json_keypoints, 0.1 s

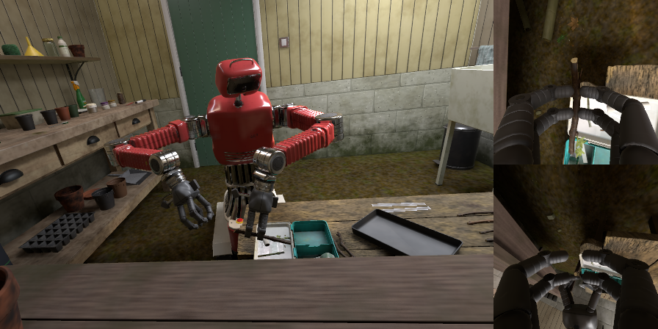R 727 -151 152, 42 45 -79, -91 23 -35, 17, tips 18 -17 131, 18 16 130, -18 17 130, -18 -16 130. L 765 -6 114, 22 -31 -93, -97 6 -25, 7, tips 18 12 130, 18 -11 130, -18 -10 130, -18 11 130. Camera 1389 -2 594, -93 0 -37, 5 99 -11
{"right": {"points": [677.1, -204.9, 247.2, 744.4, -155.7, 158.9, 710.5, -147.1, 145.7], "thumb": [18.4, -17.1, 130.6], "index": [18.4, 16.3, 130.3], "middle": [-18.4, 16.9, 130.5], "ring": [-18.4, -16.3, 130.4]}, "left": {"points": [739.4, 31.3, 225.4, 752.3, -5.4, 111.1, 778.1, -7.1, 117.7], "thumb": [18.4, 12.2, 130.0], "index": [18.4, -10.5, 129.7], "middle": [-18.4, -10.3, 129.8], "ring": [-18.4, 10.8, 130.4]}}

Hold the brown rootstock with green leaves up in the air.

{"right": {"points": [664.8, -201.6, 238.4, 742.1, -145.5, 163.3, 710.1, -133.7, 148.4], "thumb": [18.4, -16.6, 130.7], "index": [18.4, 15.8, 130.3], "middle": [-18.4, 17.2, 130.6], "ring": [-18.4, -15.8, 130.3]}, "left": {"points": [735.1, 46.1, 232.9, 749.9, 0.3, 122.5, 769.3, -0.8, 127.4], "thumb": [18.4, 8.1, 127.0], "index": [18.4, -3.7, 126.0], "middle": [-18.4, -3.4, 126.0], "ring": [-18.4, 1.8, 125.4]}}
